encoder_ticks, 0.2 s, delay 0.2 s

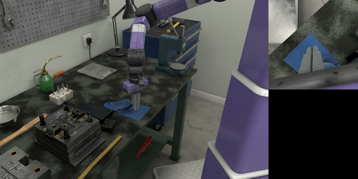R joints -61 68 -108 96 -114 76 -34, 142 448 62, -1 -1 -100, -31 95 -1, 2. Torso joints 607. Camera -808 672 734, 84 -19 -51, -22 -98 1
1351,2818,824,3137,748,2911,1657,2,607

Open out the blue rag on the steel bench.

1450,2868,866,3217,843,2942,1625,0,607
